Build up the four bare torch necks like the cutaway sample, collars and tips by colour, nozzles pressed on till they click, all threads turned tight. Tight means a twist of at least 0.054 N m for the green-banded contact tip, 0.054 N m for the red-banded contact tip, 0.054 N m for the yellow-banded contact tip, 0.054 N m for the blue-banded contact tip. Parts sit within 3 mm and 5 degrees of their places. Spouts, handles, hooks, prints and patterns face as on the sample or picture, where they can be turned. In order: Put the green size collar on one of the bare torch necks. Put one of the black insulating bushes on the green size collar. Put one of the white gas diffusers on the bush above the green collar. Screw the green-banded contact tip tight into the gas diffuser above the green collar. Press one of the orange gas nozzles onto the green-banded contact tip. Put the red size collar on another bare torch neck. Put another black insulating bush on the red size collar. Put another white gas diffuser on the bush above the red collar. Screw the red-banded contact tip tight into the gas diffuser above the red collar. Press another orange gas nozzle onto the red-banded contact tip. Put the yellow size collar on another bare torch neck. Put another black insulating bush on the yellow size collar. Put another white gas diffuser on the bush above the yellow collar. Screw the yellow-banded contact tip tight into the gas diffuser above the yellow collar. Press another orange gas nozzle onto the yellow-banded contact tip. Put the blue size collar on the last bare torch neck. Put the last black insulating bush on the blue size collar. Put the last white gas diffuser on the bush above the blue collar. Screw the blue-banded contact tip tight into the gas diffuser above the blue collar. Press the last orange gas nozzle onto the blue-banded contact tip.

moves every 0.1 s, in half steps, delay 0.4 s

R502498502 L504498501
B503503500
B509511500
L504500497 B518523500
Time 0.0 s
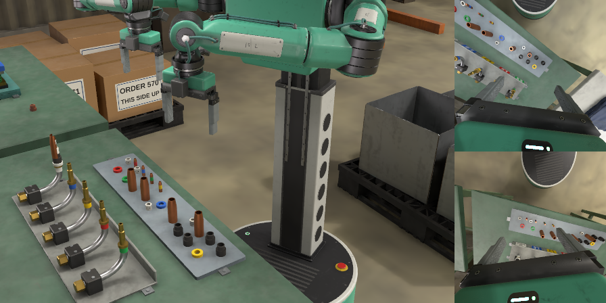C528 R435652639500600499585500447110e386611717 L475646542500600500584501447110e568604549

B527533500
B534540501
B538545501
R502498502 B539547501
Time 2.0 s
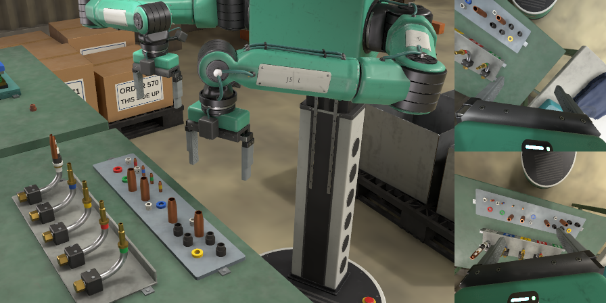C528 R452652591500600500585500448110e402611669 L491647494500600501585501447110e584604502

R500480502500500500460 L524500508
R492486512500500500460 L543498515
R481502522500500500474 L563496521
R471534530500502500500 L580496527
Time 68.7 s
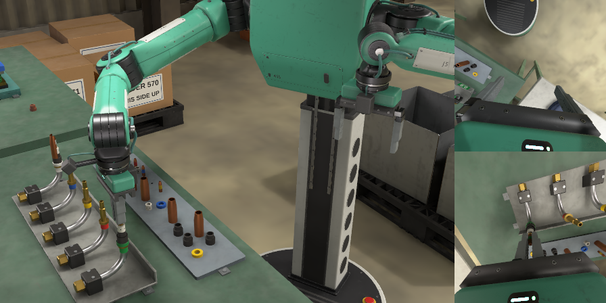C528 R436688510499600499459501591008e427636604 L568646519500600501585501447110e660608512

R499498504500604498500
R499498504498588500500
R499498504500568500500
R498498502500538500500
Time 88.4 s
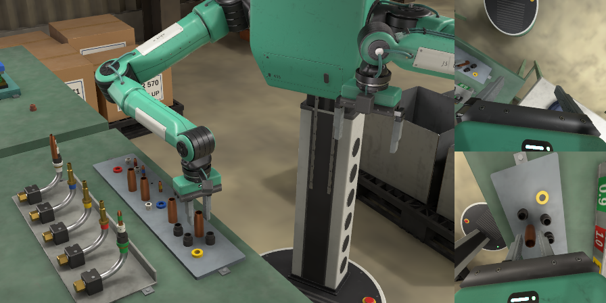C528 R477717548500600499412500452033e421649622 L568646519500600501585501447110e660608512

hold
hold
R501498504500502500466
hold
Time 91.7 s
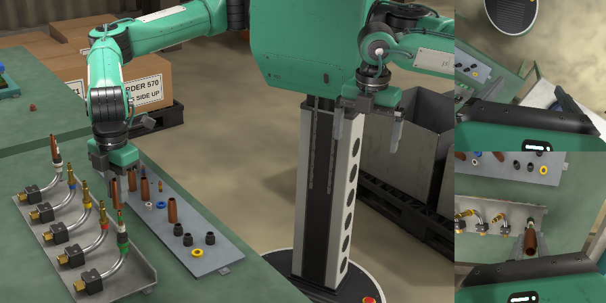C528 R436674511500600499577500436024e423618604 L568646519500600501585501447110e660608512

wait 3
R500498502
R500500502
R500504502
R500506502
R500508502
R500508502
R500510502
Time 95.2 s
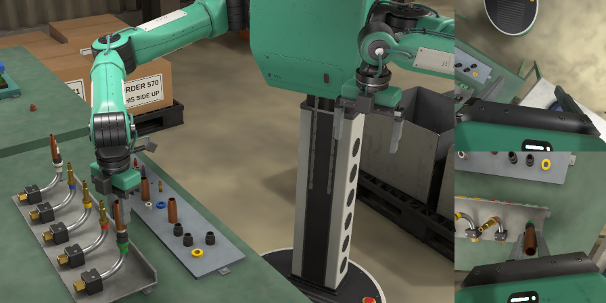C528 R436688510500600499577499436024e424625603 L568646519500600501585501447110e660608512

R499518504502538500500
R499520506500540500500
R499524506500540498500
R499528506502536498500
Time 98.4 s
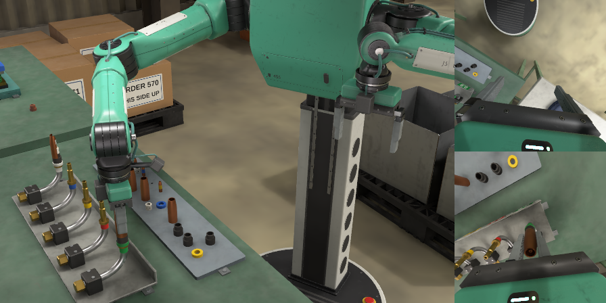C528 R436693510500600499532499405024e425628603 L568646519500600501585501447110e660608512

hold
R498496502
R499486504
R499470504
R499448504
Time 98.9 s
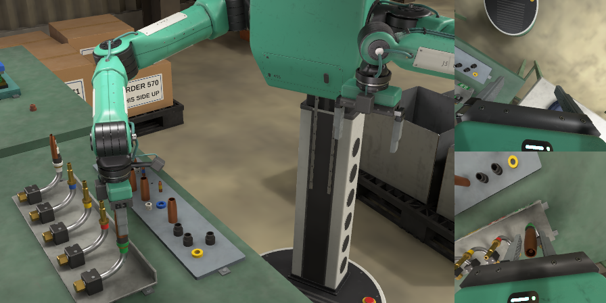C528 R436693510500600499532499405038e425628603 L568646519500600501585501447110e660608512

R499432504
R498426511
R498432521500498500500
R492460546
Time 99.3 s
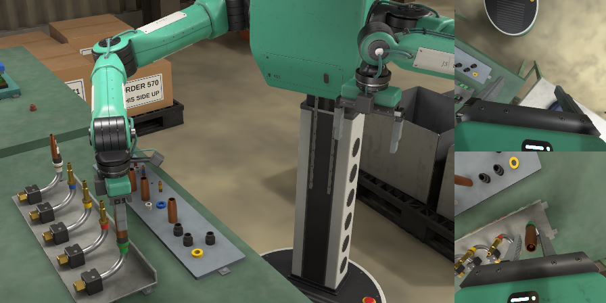C528 R436689510500600499532499405038e424627604 L568646519500600501585501447110e660608512

R486490570502496500500
R479514589502494500500
R479526597500492500500
R479532601500492500500
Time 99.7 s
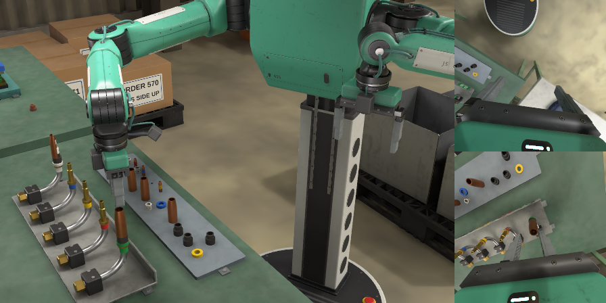C528 R436675513500600498533499405038e422620606 L568646519500600501585501447110e660608512

R479532601502492498500
R479534601502492498500
R479532601500494500500
R480534603500494500500
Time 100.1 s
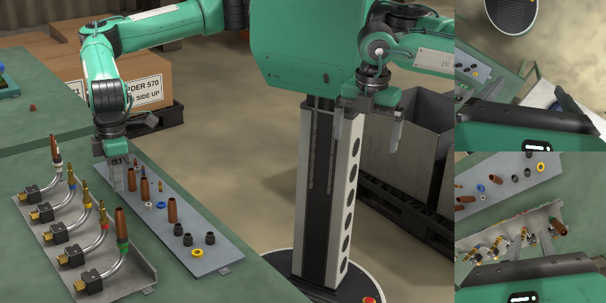C528 R432678532499600499537499407038e413621621 L568646519500600501585501447110e660608512

R479532601502492500500
R479532601502492500500
R481530601500492500500
R481532601500492500500
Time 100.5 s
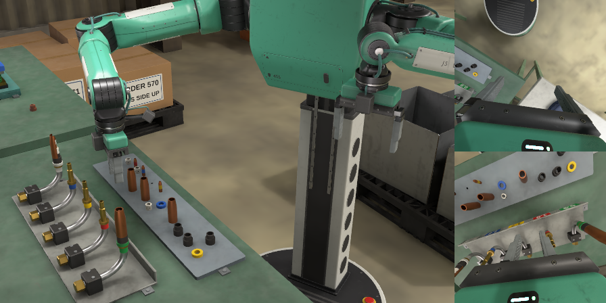C528 R427685553499600499542499409038e406623642 L568646519500600501585501447110e660608512

R481532601502492500500
R479532599502492500500
R479532601500492500500
R481530599500492500500
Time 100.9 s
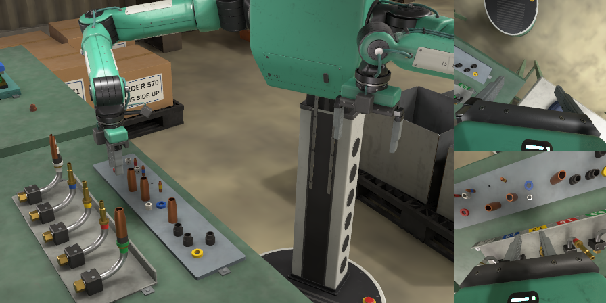C528 R423693575499600499547499412038e403624663 L568646519500600501585501447110e660608512

R481530599500492500500
R481532601502494500500
R481532601502494500500
R482530595500494500500
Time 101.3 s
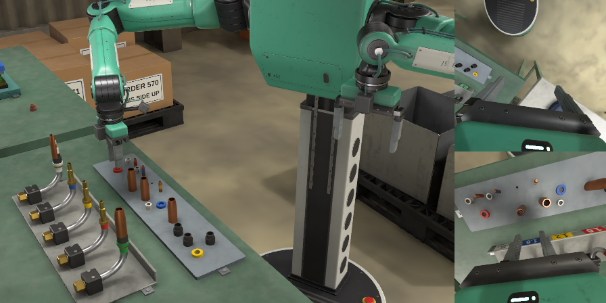C528 R418700597499600499553500415038e405622684 L568646519500600501585501447110e660608512

R483530586500494500500
R488534569
R490536548
R494532525
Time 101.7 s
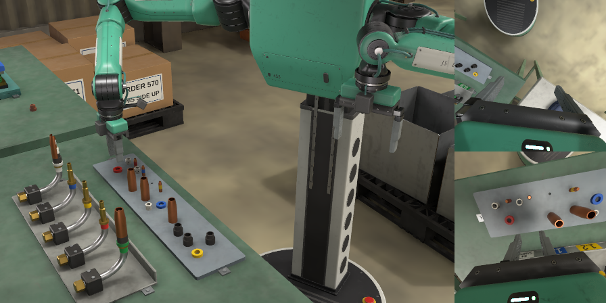C528 R414707618500600500557500418038e410617702 L568646519500600501585500447110e660608512

R498526513
R501514504
R502506502
hold
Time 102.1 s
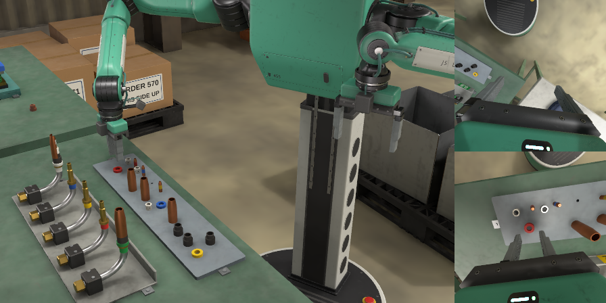C528 R411715631500600500559500419038e414613712 L568646519500600501585500447110e660608512

hold
hold
hold
hold
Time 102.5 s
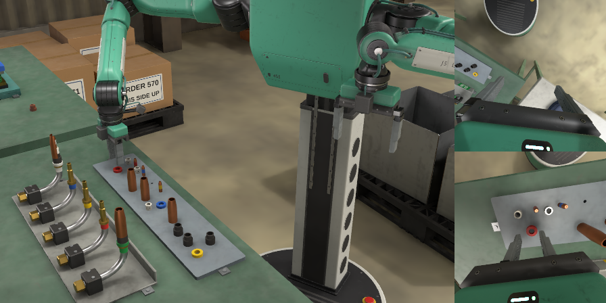C528 R411718632500600500559500419038e414614711 L568646519500600501585500447110e660608512

hold
hold
R504498499
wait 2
R502500500
R502508500
R504518497
R504526497498500500500
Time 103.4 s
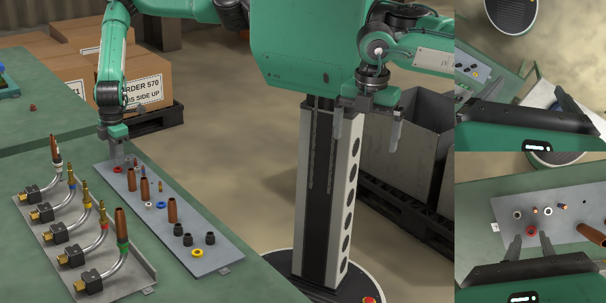C528 R411718632500600500559500419038e414614711 L568646519500600501585500447110e660608512

R502528498
R502524500
R502516500
hold
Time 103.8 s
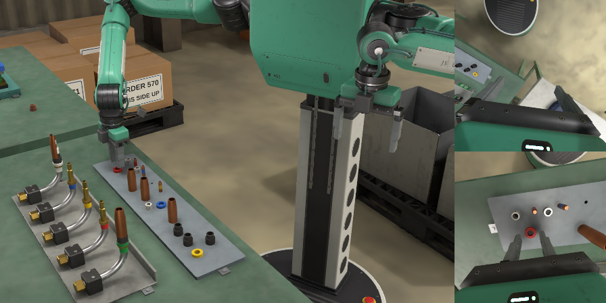C528 R411721631500600500559500419038e413615710 L568646519500600501585500447110e660608512

R502500502
hold
hold
hold
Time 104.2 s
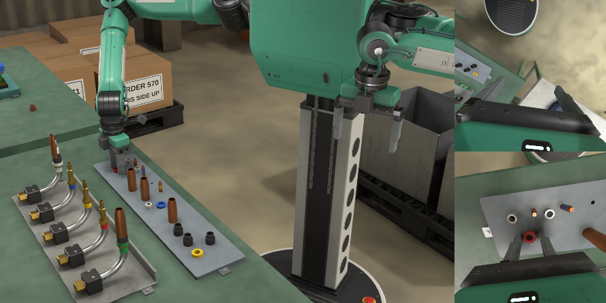C528 R411726631500600499559500419038e412617707 L568646519500600501585500447110e660608512

R500498500500500502462
hold
hold
R502498502
R502492502
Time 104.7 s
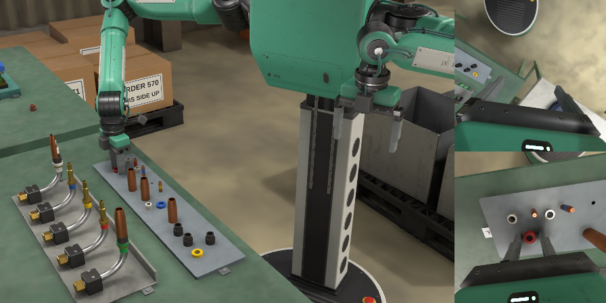C528 R411726631499600499559500419038e412617707 L568646519500600501585500447110e660608512

R502482502
R503466493
R505448481
R508438462
R509438437500498500500
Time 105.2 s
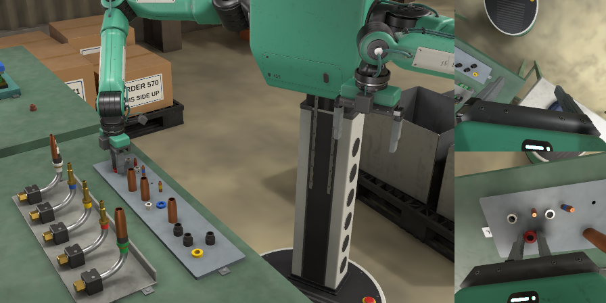C528 R411726631499600500559500419027e412617708 L568646519500600501585500447110e660608512

R510446417500494500500e476514445
R510454407500492500500
R509460403500492500500
R514466404500492500500
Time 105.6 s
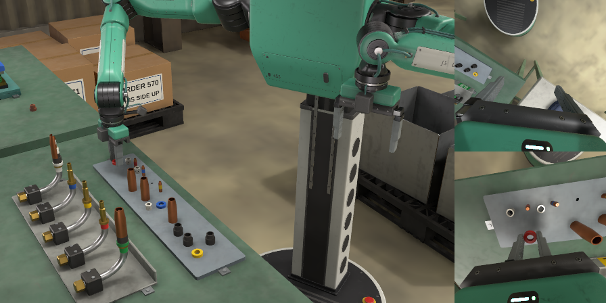C528 R412716626499600499559500419027e413615708 L568646519500600501585500447110e660608512

R513466402500490500500
R513466400500490500500
R511466401498492500500
R511466403498492500500
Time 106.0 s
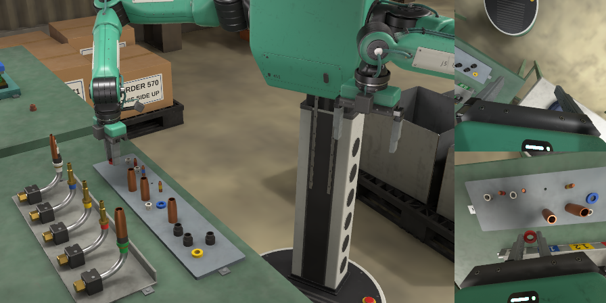C528 R414706607499600500563500422027e408619695 L568646519500600501585500447110e660608512

R511466403498490500500
R513466402500490502500
R513466402500490502500e505498400
R513466402500492500500e510494397
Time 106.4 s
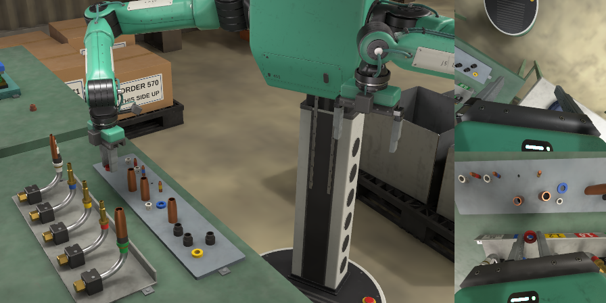C528 R416699585499600499568500427027e404623676 L568646519500600501585500447110e660608512

R511466403498492500500
R512470405498492500500
R509478413498492500500
R509484423
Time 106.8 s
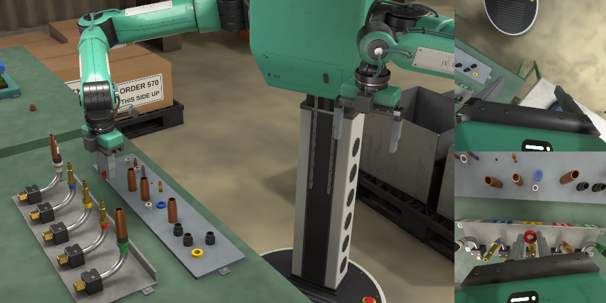C528 R418692564499600500573500432027e404624655 L568646519500600501585500447110e660608512

R508496442500498502500
R505508460
R502514479
R499512494498500500500
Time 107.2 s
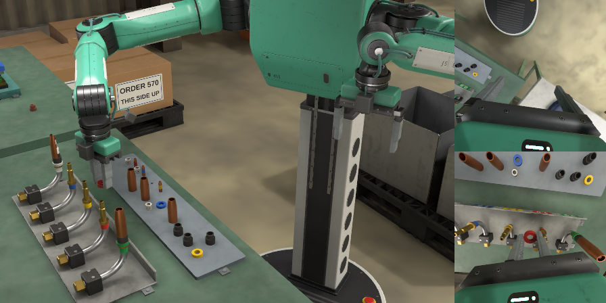C528 R420686543500600499577500436027e407623636 L568646519500600501585500447110e660608512

R500506502
hold
hold
hold
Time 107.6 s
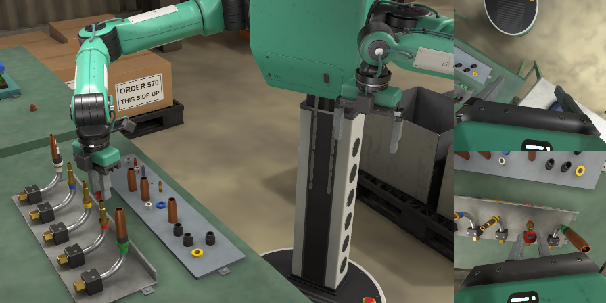C528 R421687533499600500578501437027e411624626 L568646519500600501585501447110e660608512

hold
hold
hold
hold
hold
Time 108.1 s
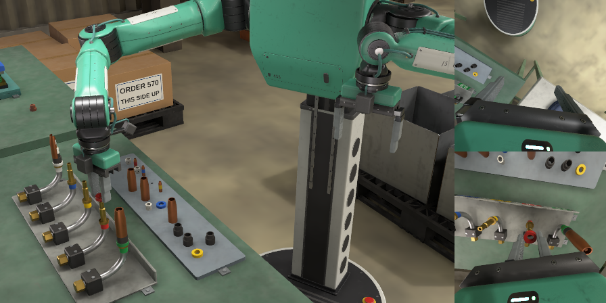C528 R421688533499600499578500437027e411624626 L568646519500600501585501447110e660608512

hold
R499498504
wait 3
R500500502
R499502504
R499504504
R499506504
R500508502
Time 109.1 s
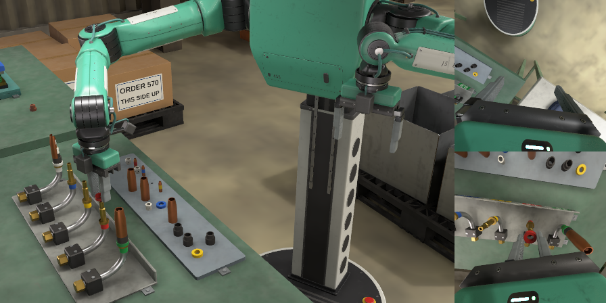C528 R421688533499600499578500437027e411624626 L568646519500600501585501447110e660608512

R500508502
R500508502
R500508502
R502510502
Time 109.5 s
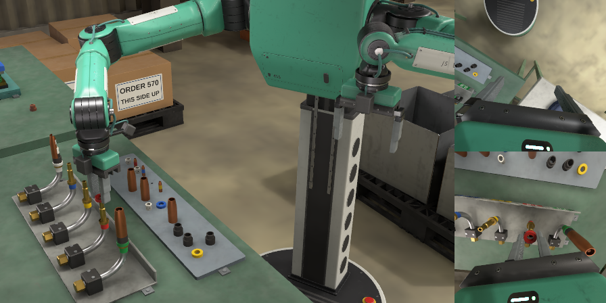C528 R421689533499600499578500437027e411625626 L568646519500600501585501447110e660608512

R503510504
R501510504
R500508502
R500508502
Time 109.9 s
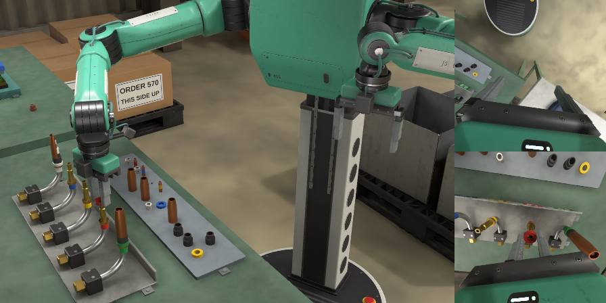C528 R421691533499600499578500437027e411626626 L568646519500600501585501447110e660608512

R500510502
R500510502
R501510504
R501510504
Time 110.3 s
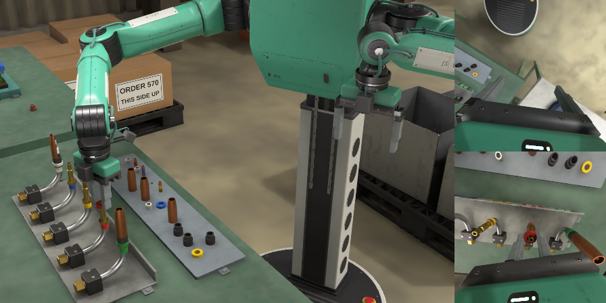C528 R421694533499600499578500437027e411627626 L568646519500600501585501447110e660608512

R501510504
R501508504
R501508504
R501510504
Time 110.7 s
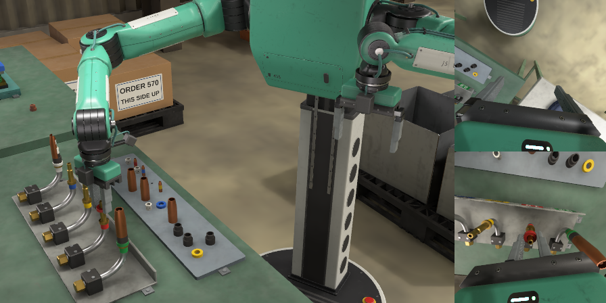C528 R421696533499600499578500437027e412628626 L568646519500600501585501447110e660608512

R501510504
R501510504
R501510504
R501510504
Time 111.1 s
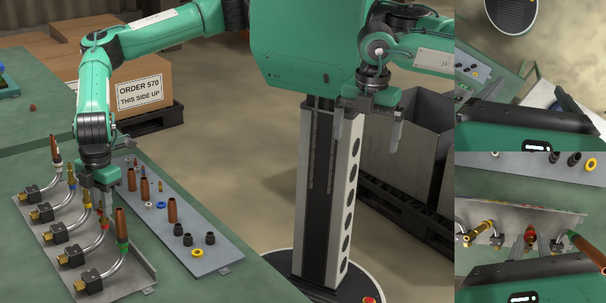C528 R421698533499600499578500437027e412629626 L568646519500600501585501447110e660608512

R501510504
R501508504
R501508504
R501506504
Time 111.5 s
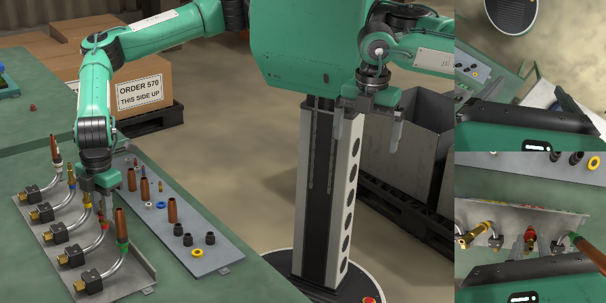C528 R421701533499600499578500437027e412630626 L568646519500600501585501447110e660608512

hold
R501500504
hold
hold
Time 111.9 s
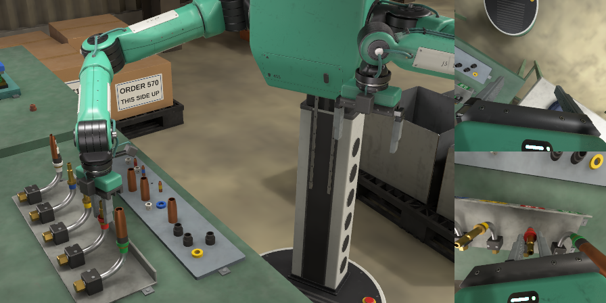C528 R421703533499600499578500437027e413631625 L568646519500600501585501447110e660608512

R501500504500500500510
R501500504500500500509
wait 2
R500492502
R500480502
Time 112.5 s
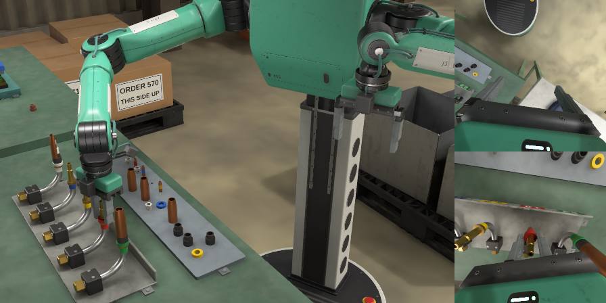C528 R421704533499600499578500437036e413631625 L568646519500600501585501447110e660608512

R500460502
R500436502
R509422503
R521422506
R544444508
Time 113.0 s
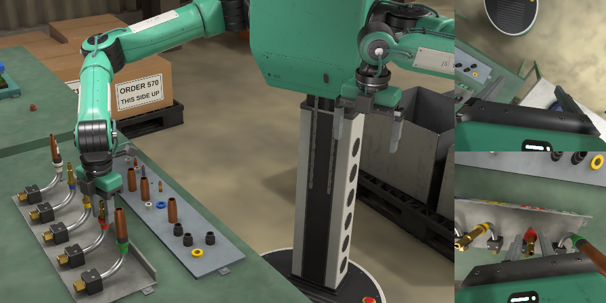C528 R421702533499600499578500437036e412631626 L568646519500600501585501447110e660608512

R569478510
R587512511502500498500
R595534512
R600546513
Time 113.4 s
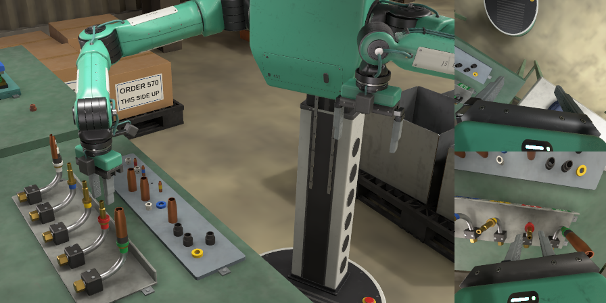C528 R423688534499600499578500437036e411624627 L568646519500600501585500447110e660608512

R600548515
R600548515
R600546513
R600548513
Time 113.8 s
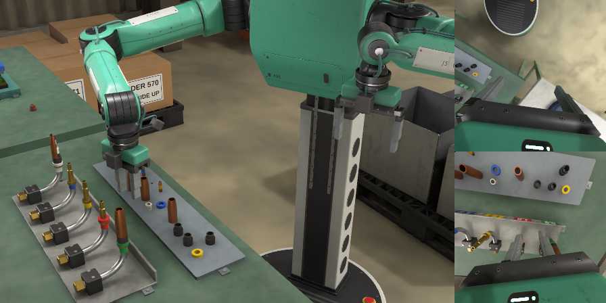C528 R440688535500600499578500437036e412626624 L568646519500600501585501447110e660608512

R596548514
R586546513500500498500
R569546510
R548540508
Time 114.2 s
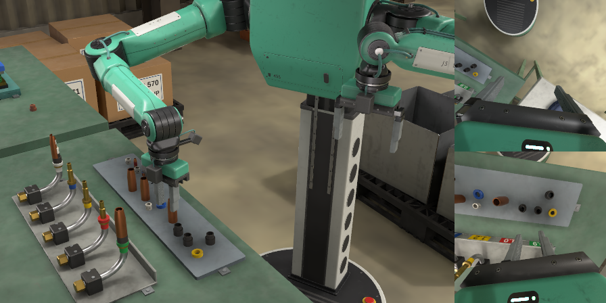C528 R462699538500600499578500437036e416633619 L568646519500600501585501447110e660608512

R527536505
R511526504
R503516504
R501506504
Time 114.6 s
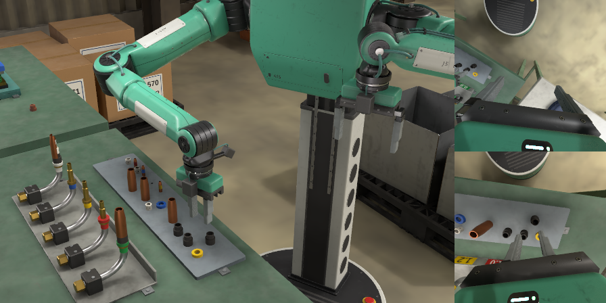C528 R481709540500600500577500437036e423640612 L568646519500600501585501447110e660608512

hold
hold
hold
hold
